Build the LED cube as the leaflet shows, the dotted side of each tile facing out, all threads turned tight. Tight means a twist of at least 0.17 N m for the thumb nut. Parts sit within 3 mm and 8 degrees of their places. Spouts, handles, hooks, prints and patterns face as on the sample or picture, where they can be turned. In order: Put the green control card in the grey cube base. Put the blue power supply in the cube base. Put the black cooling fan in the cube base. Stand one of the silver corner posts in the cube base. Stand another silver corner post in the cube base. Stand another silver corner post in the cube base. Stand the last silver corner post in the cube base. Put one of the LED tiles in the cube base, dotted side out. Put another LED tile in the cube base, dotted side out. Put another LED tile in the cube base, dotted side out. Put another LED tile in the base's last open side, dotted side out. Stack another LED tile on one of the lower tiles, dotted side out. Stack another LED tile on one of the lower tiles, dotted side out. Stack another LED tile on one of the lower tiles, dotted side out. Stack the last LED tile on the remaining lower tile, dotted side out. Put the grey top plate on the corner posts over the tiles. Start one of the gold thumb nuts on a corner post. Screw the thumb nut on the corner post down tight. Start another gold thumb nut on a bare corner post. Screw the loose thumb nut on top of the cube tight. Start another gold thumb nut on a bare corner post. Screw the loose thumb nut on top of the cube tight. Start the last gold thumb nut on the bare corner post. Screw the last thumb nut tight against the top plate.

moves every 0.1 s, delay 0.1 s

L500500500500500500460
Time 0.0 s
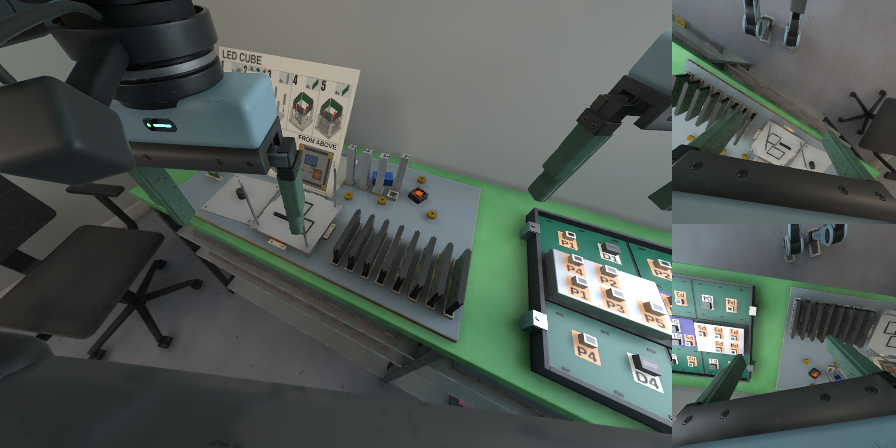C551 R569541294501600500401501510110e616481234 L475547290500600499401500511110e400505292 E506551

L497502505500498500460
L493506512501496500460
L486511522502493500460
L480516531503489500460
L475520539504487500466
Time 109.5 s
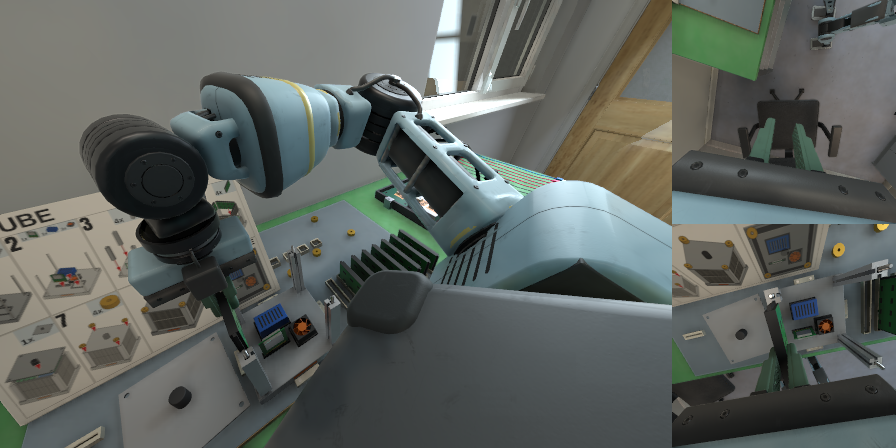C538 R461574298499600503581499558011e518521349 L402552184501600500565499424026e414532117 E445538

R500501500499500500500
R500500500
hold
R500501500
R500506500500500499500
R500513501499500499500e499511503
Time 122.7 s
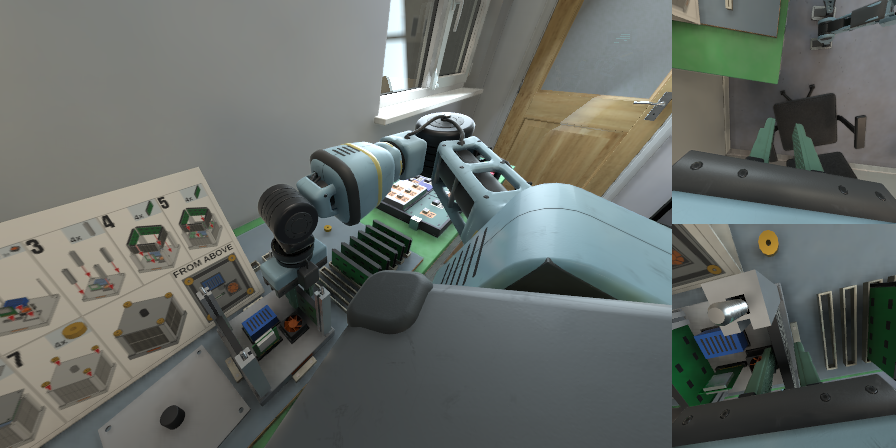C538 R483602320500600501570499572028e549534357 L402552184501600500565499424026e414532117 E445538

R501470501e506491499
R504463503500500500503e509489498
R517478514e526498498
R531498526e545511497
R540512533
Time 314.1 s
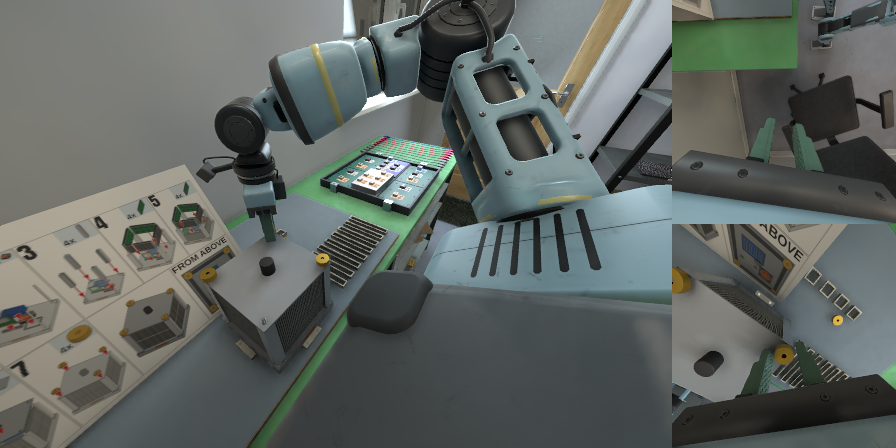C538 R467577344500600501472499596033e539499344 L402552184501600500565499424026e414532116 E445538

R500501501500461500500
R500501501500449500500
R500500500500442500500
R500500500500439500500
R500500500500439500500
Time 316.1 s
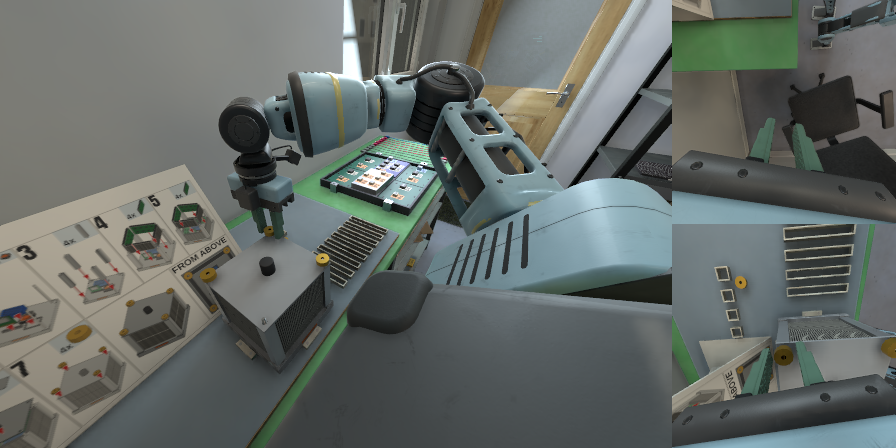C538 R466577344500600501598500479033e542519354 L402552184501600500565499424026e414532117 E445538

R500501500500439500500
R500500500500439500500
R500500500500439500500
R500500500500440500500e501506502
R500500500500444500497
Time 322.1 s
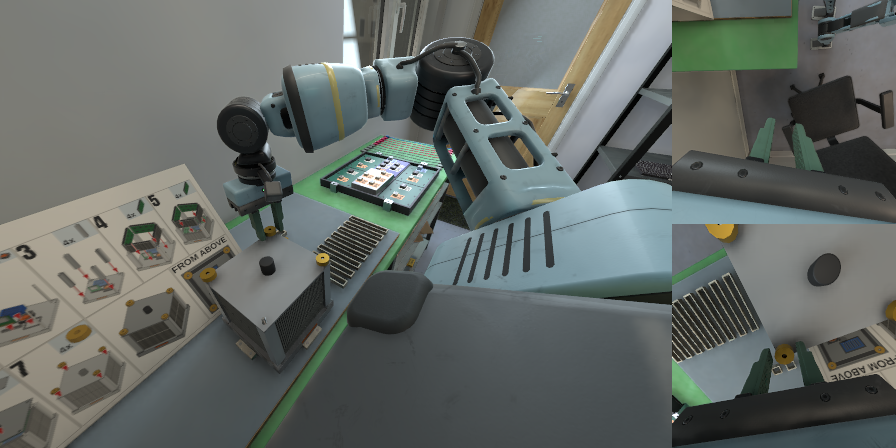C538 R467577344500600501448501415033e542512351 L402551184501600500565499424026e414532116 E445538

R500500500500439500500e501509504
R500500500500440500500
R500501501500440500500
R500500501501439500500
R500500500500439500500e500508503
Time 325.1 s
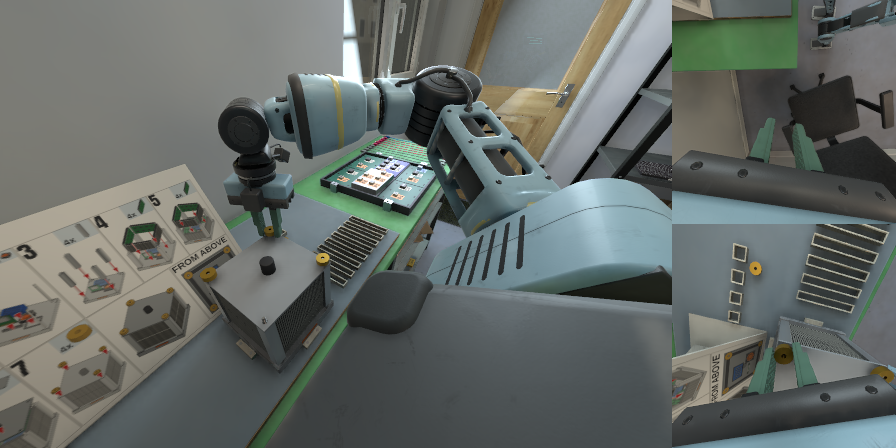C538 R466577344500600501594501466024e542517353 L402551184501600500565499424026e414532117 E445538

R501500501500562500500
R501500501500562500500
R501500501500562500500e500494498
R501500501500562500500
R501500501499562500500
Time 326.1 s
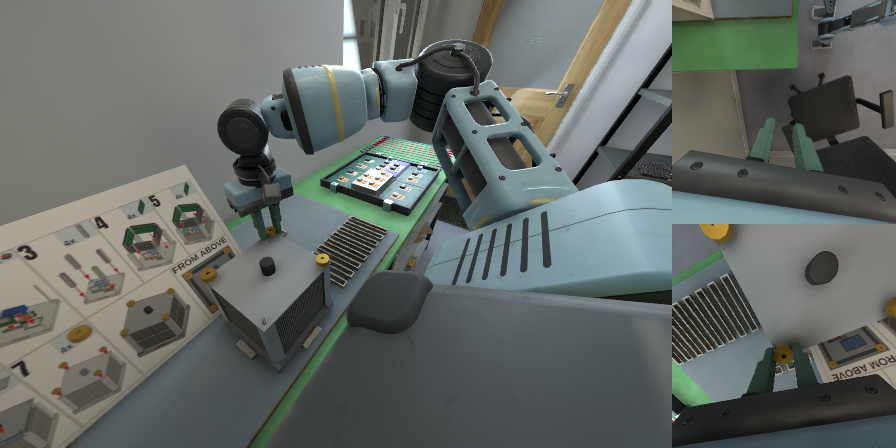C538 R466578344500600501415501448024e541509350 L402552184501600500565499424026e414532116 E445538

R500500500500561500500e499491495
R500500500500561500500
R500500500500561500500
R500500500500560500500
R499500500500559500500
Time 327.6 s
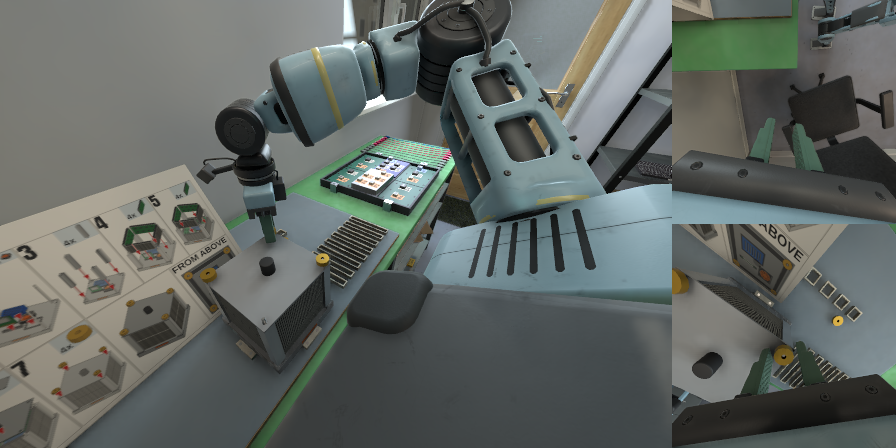C538 R466578344500600501473499596034e539500344 L402552184501600500565499424026e414532116 E445538

R500499500500491500500
R500499500500476500500
R500500500500461500500
R500501500500449500500
R501501501500442500500
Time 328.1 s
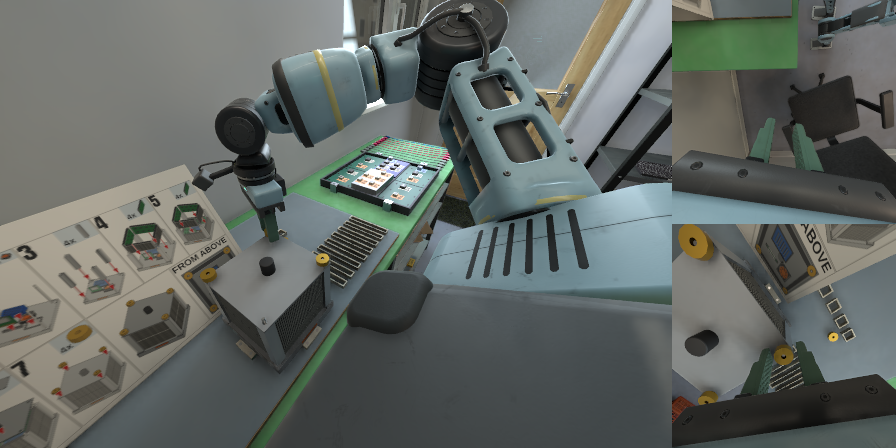C538 R466578344500600501436499577034e540502346 L402552184501600500565499424026e414532117 E445538

R501500500500439500500
R501500500500439500500e503513507
R500500500500439500500
R500500501500439500500
R500500500500439500500
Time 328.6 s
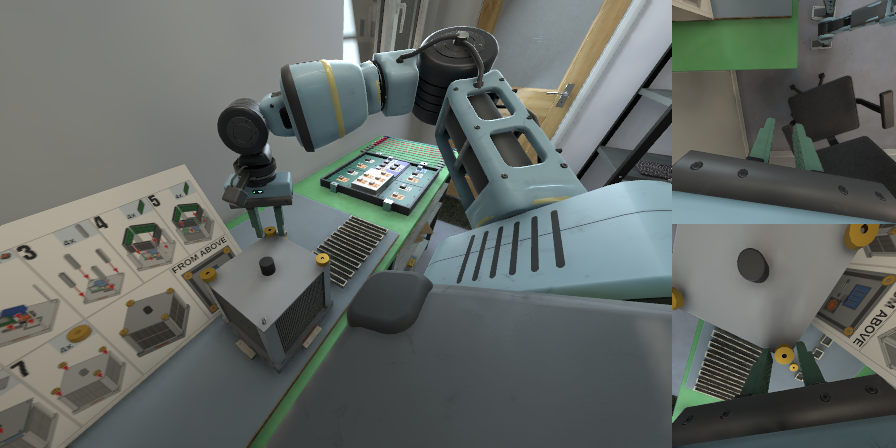C538 R466578344500600501406500466034e542509350 L402552184501600500565499424026e414532116 E445538

R500500500501439500500e501511505
R500500500500440500500
R500500500500440500500
R500500500500439500500
R501500500501439500500
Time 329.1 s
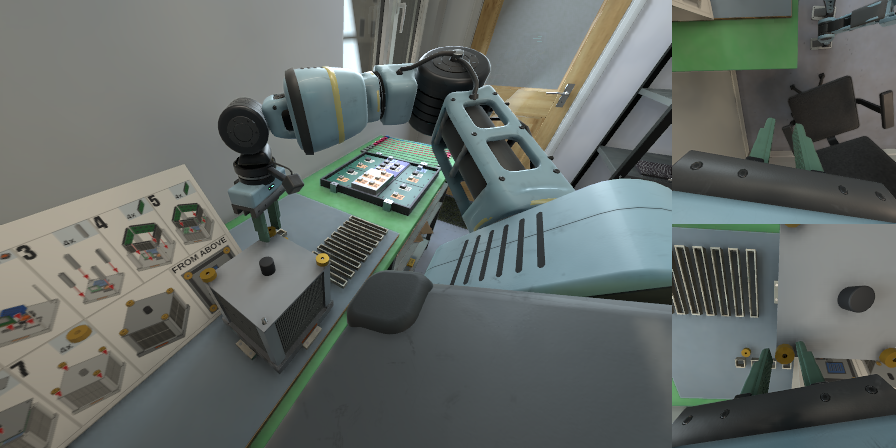C538 R466578344500600501490501400034e542514352 L402552184501600500565499424026e414532116 E445538

R500500500501439500500e501510504
R500501500500439500500
R500501500500440499500
R500500500500440500500
R500500500500439500500
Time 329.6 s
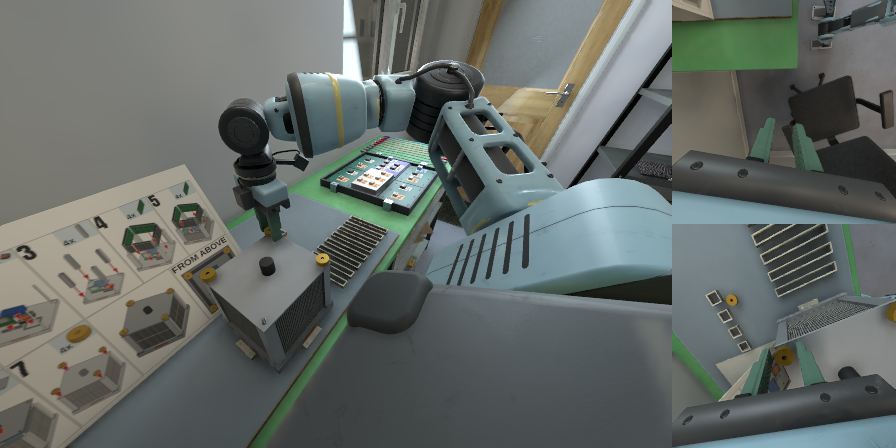C538 R466578344500600501585500447034e542517353 L402552184501600500565499424026e414532116 E445538

R501500500500439500500e501509503
R500500500500439500500
R500500500500439500500
R500499500501439501500
R500500500500440500500e501506502
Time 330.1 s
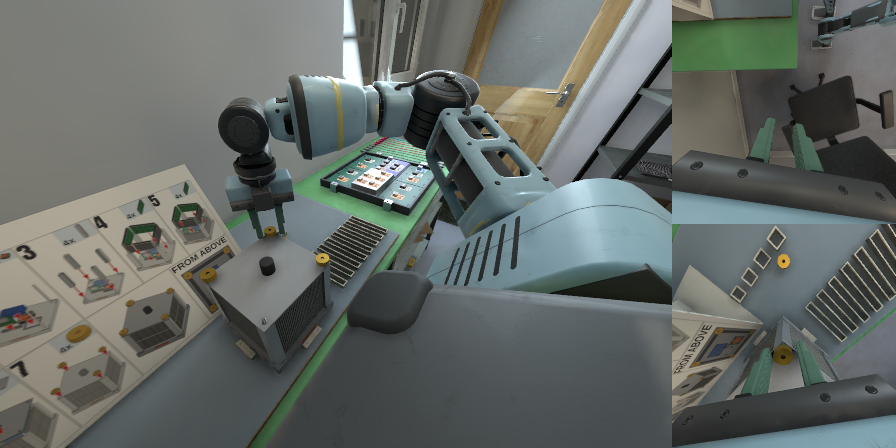C538 R467577344500600501590499544034e542520354 L402552184501600500565499424026e414532116 E445538

R500500500500440500500
R500501500500444500496
R500500500500452500500
R500500500500467500470e499504501
R500500500500485500500
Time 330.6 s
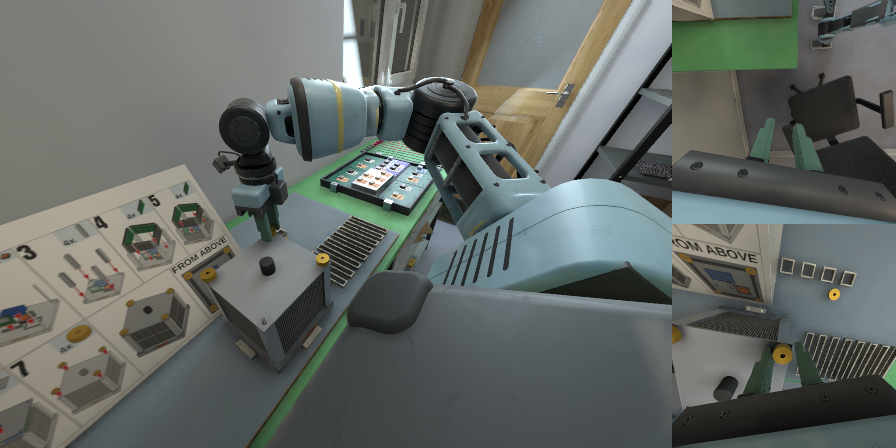C538 R467578344500600501509499600023e542523355 L402552184501600500565499424026e414532117 E445538

hold
hold
R501500501500509500500
R501500501500524500500
R501500501500540500500
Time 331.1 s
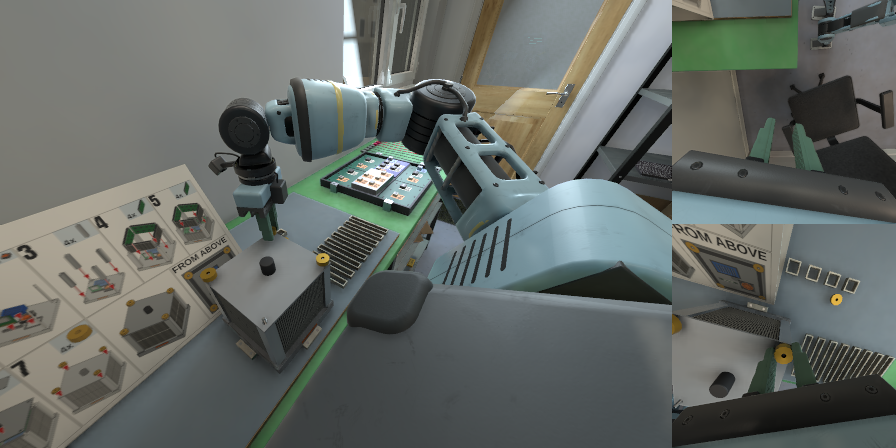C538 R467578344500600501520499598022e542522355 L402552184501600500565499424026e414532117 E445538

R501500501500553500500e500497499
R501500501500560500500
R501500501500562500500
R501500502500562500500e501496499
R501500502500562500500
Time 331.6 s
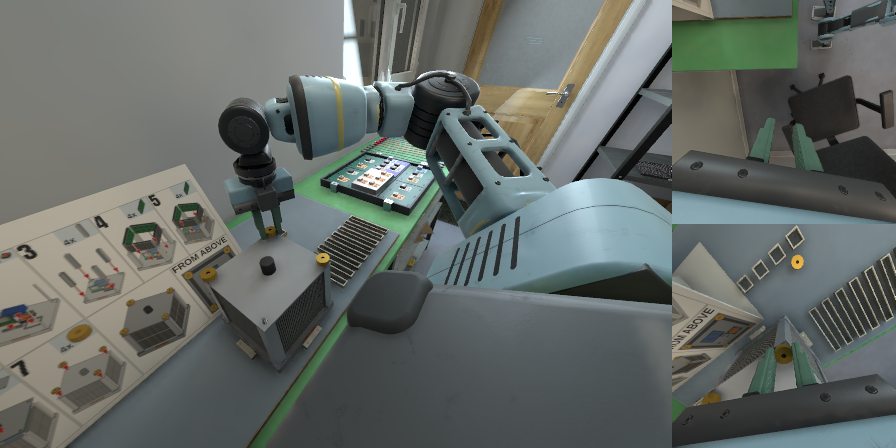C538 R467578344500600501595500532022e542520354 L402552184501600500565499424026e414532117 E445538

R501500502500562500500
R501500502500563500500e500494498
R501500502500563500500
R502500502500562500500
R502500502500562500500e501494498
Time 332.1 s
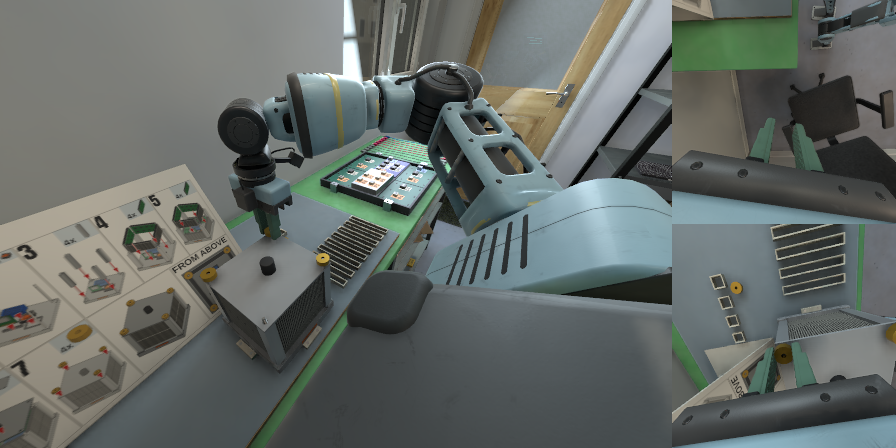C538 R466578344500600501570501429022e542516353 L402552184501600500565499424026e414532117 E445538

R502500502500562500500
R502500501500562500500
R502500501500562500500e500495498
R502500501500563500500
R502500501499563500500
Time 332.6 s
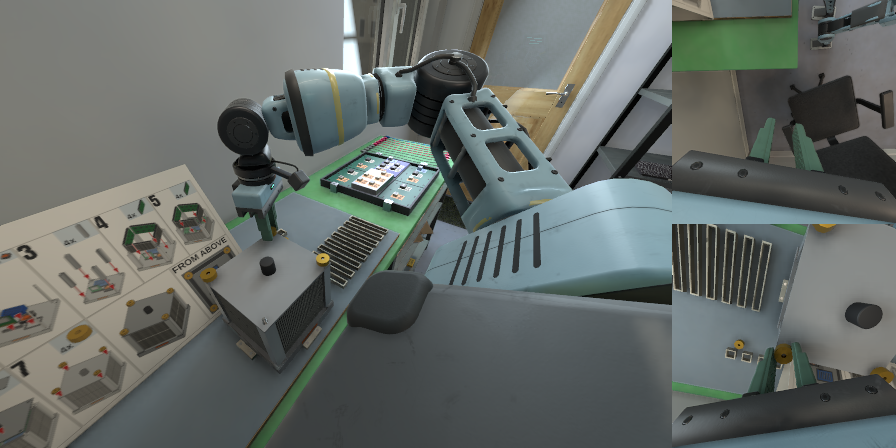C538 R466578344500600501478501403022e542514352 L402552184501600500565499424026e414532117 E445538

R502500501499562500500
R502500500500562500500
R502500500500562500500e500493497
R501500500499562500500
R501500500499562500500
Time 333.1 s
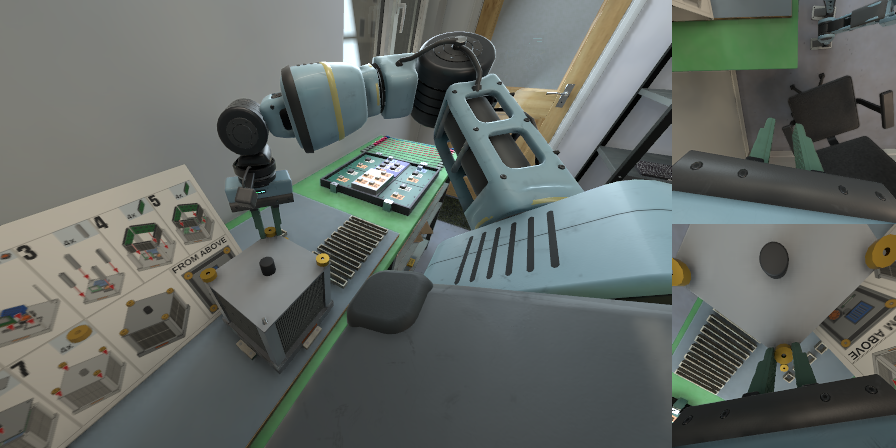C538 R466578344500600501402500478022e542509350 L402552184501600500565499424026e414532116 E445538

R501500500500562500500
R501500500500562500500
R500500500500561500500e498490494
R500500500500556500500
R500500500500547500500
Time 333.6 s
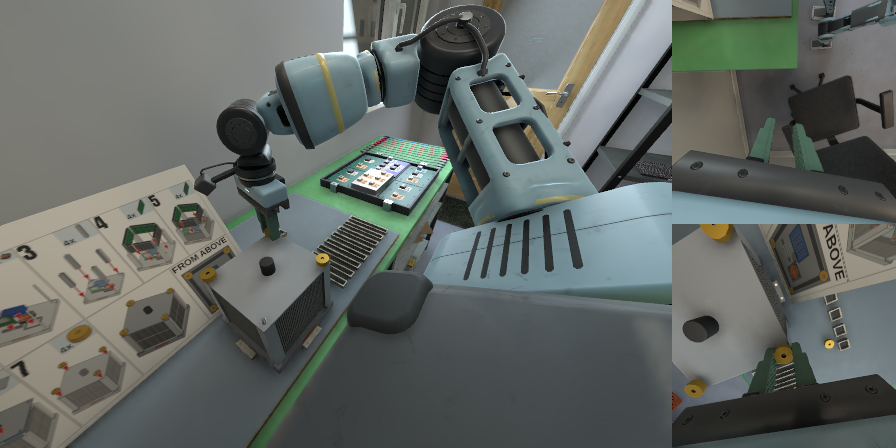C538 R467578344500600501446499584022e540503346 L402552184501600500565499424026e414532117 E445538

R500500500500533500500
R500500500500516500500
hold
hold
R500500500500499500511
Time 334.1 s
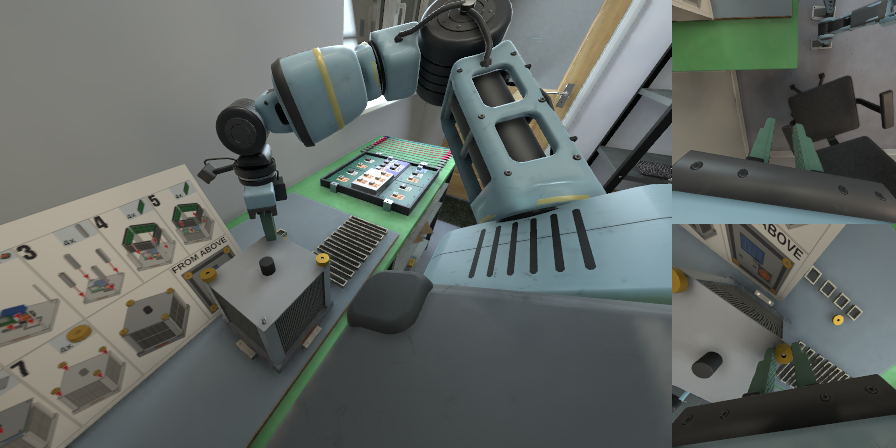C538 R467578344500600501473499596022e539500345 L402552184501600500565499424026e414532117 E445538

hold
hold
hold
R500500500500498500500
R500500500500486500500
R500500500500472500500
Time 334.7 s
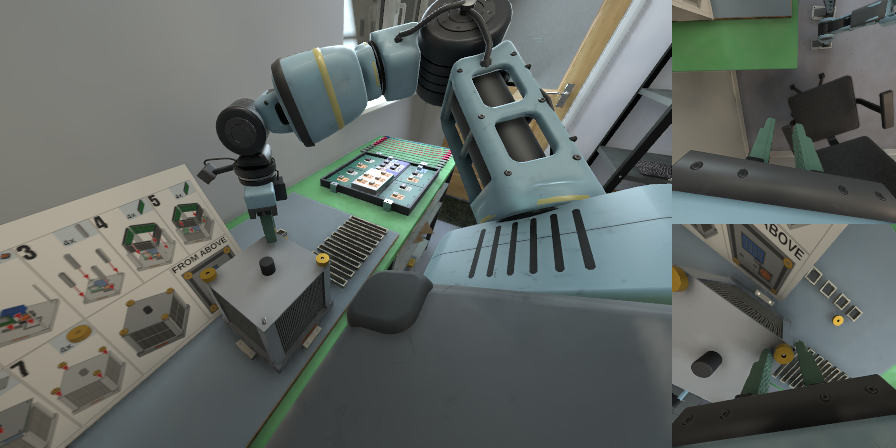C538 R467578344500600501472499596033e540500345 L402552184501600500565499424026e414532117 E445538

R500500501500458500500
R500500501500448500500
R500500500500443500500
R500500500500442500500e503514508
R501501500500442500500
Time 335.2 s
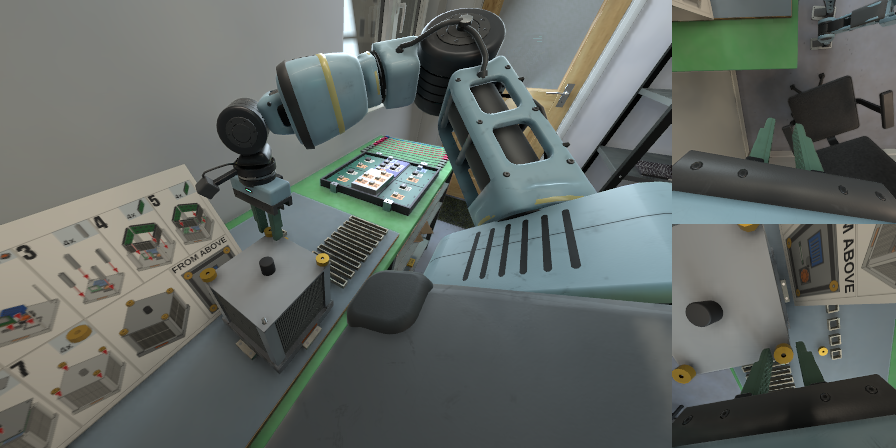C538 R467578344500600501407500538033e541506348 L402552184501600500565499424026e414532116 E445538

R500501500500443500500
R500500500500443500500
R500499500500443500500
R500500500500443500500
R500501500500442500500e501509504
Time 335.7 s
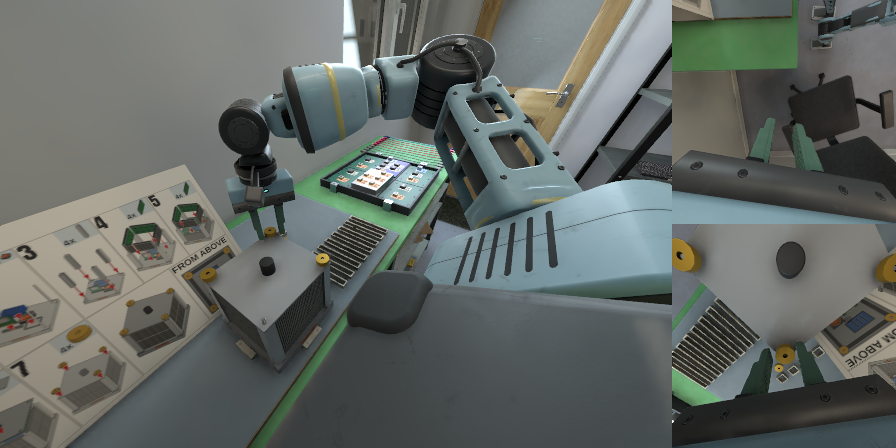C538 R467578344500600501415500447033e542510350 L402552184501600500565499424026e414532117 E445538

R500500500501442500500
R500500500501443500500
R500500500500443500500e501510504
R501500500500444499497
R501500500500452500500
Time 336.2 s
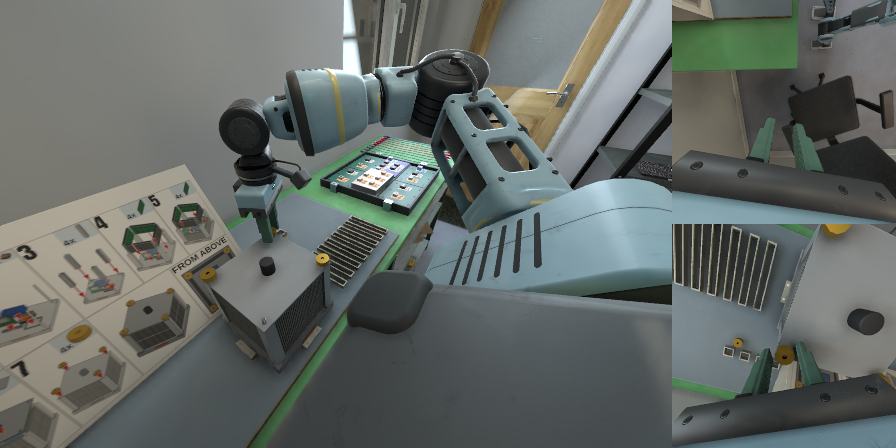C538 R467578344500600501516501401033e542516353 L402552184501600500565499424026e414532117 E445538

R500500500500462500469
R500500500500479500500
R500500500500493500500
R500500500500499500500
R500500500500502500500
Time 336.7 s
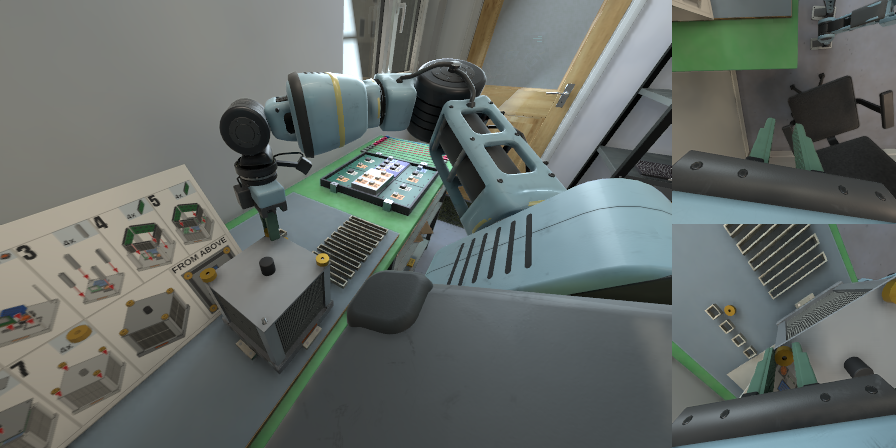C538 R467578344500600501558501418023e543516353 L402552184501600500565499424026e414532116 E445538

R500500500500514500500
R500500500500528500500
R499500500500541500500e499497499
R499500500500550500500
R499500500500555500500
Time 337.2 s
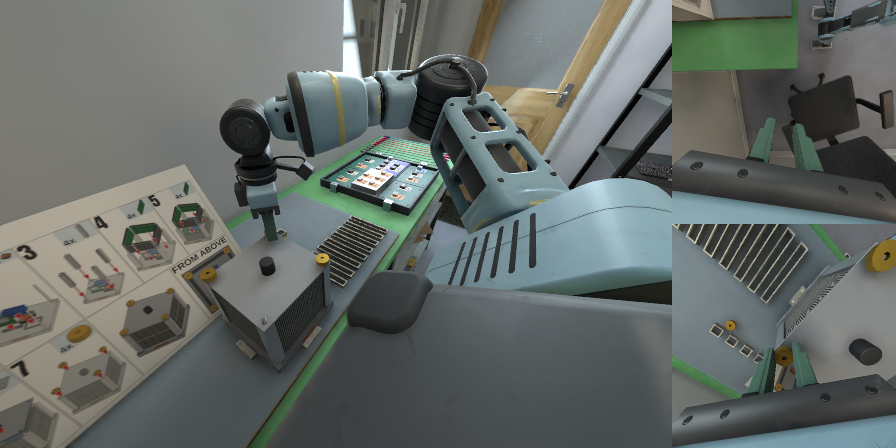C538 R467578344500600501515501401023e542515352 L402552184501600500565499424026e414532117 E445538

R500500501500556500500e500493497
R500500501500556500500
R500500501500557500500
R500500502500558500500e499494497
R500500502500556500500
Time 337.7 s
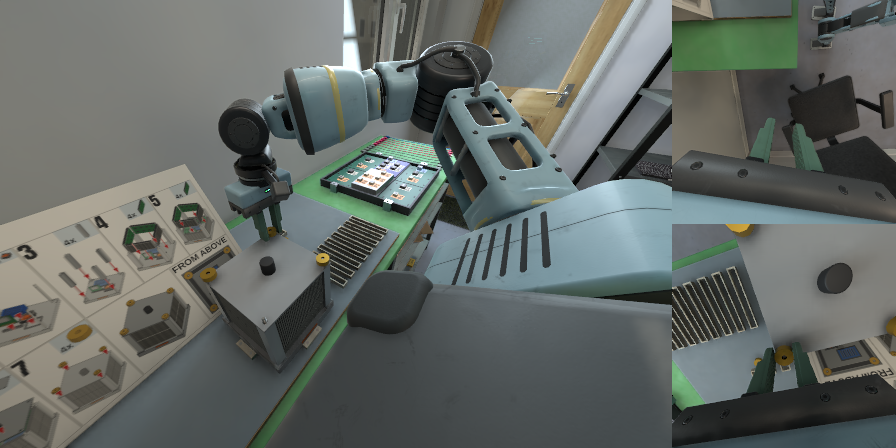C538 R467578344500600501424500435025e542511350 L402552184501600500565499424026e414532117 E445538

R501500502500548500500
R501500501500537500500
R501500500500521500500
R501500500500508499500
hold
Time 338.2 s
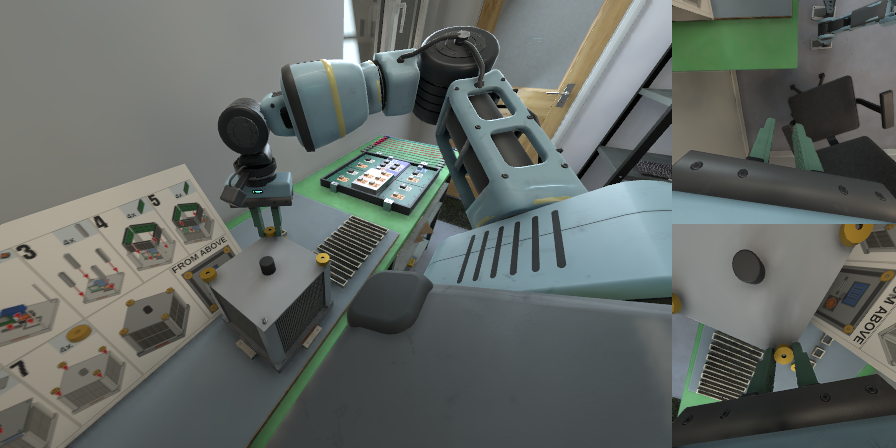C538 R467578344500600501400500493024e541508349 L402551184501600500565499424026e414532117 E445538

hold
R501500501500508500500
R501500501500515500500
R501500500500518500500
R501500500500518500500
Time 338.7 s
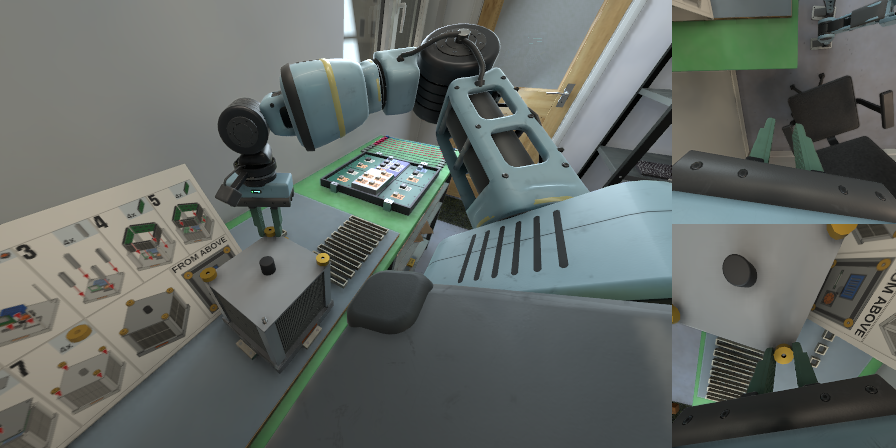C538 R467578344500600501400500507024e541507349 L402551184501600500565499424026e414532117 E445538

R501500500500512500500
hold
hold
R501500500500507499500e500501501
R501500500500514499500
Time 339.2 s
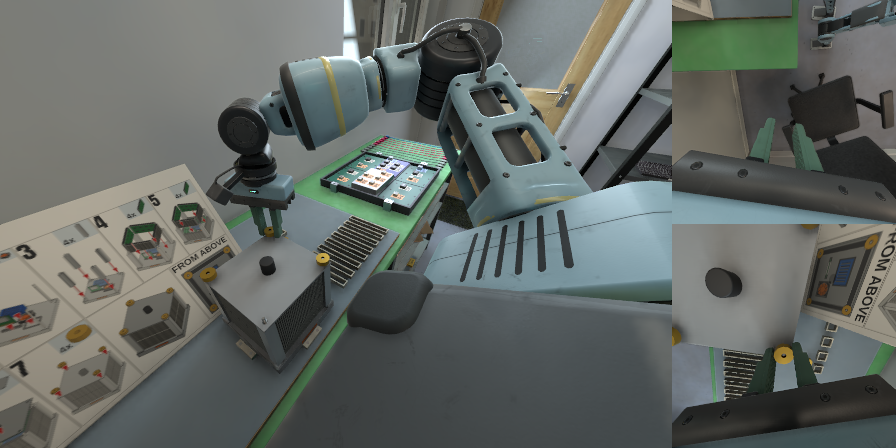C538 R467578344500600501402499521024e541506348 L402551184501600500565499424026e414532116 E445538

R501500500500518500500
R501500500500517500500
R501500500500510500500
hold
hold
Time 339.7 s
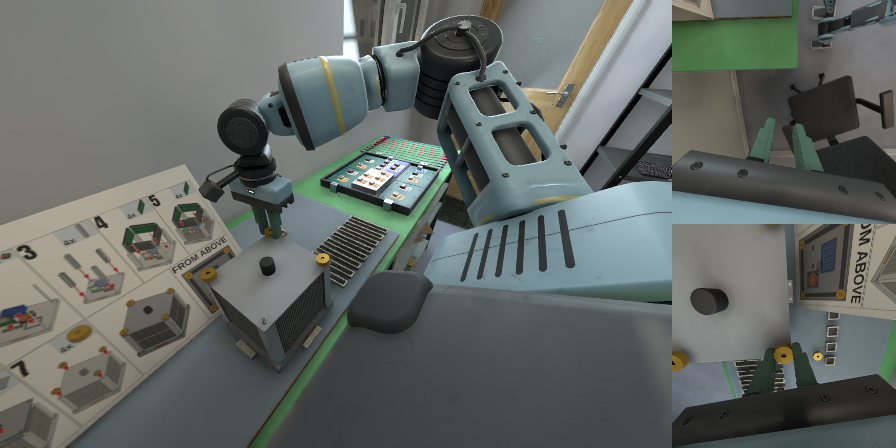C538 R467578344500600501410499544022e541506348 L402552184501600500565499424026e414532117 E445538

R501500500500508500500
R501500500500515500500
R500500500500518500500
R500500499500518500500
R500500499500512500500
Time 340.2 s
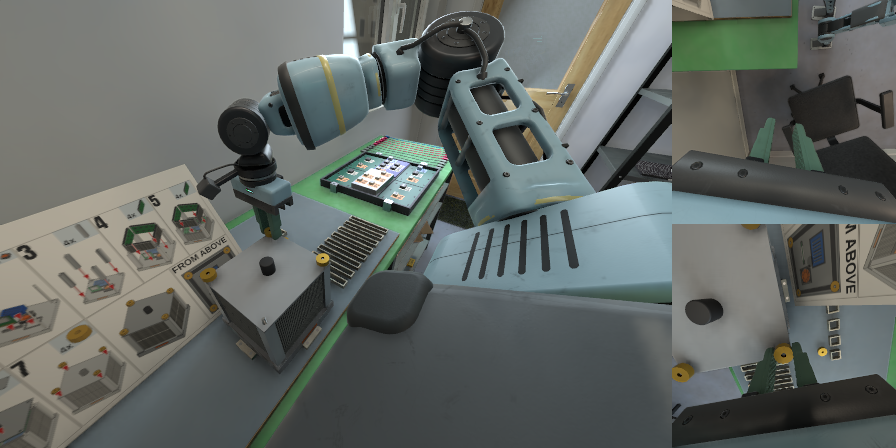C538 R467578344500600501419499558023e541505347 L402552184501600500565499424026e414532116 E445538

hold
hold
R501500500500501500512
hold
hold
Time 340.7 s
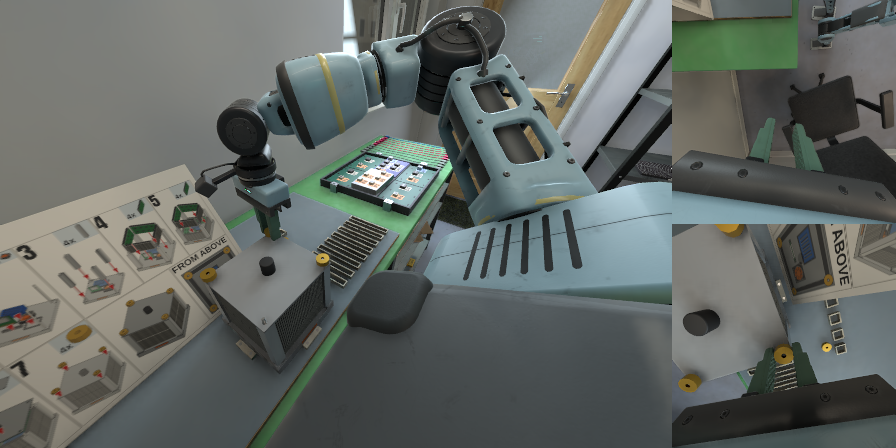C538 R467578344500600501425499566035e541504347 L402552184501600500565499424026e414532116 E445538

hold
R499498500
R499491500
R500482501500499500500
R500471504500495500500
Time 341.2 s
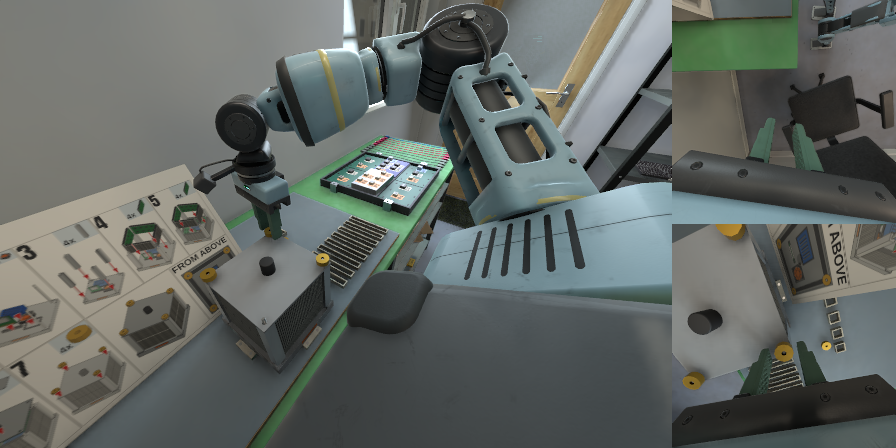C538 R467574344500600501425499566036e541503346 L402552184501600500565499424026e414532116 E445538

R499468509500488500508
R497488517500476500500e501508505
R496516525500466500500
R496535530500462500500
R496540530500461500500
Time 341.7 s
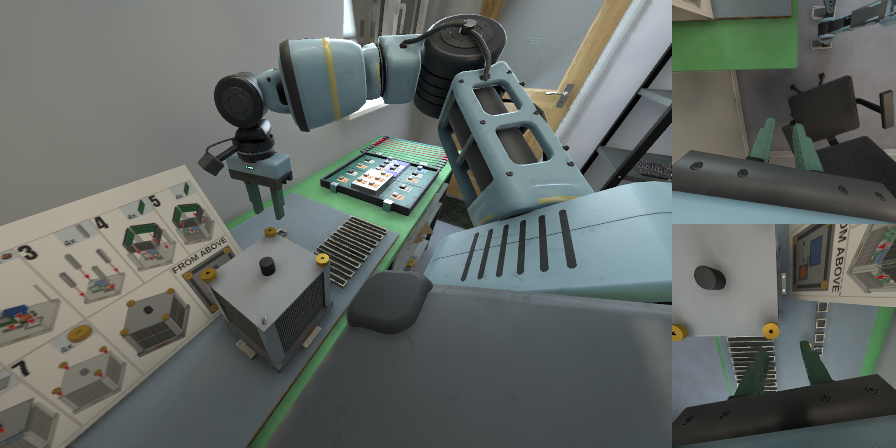C538 R465574354500600501403500525044e541508349 L402552184501600500565499424026e414532116 E445538

R497541529500460500500
R497542529500460500500
R497543529500460500500
R496542529500461500500
R497540526501464500500
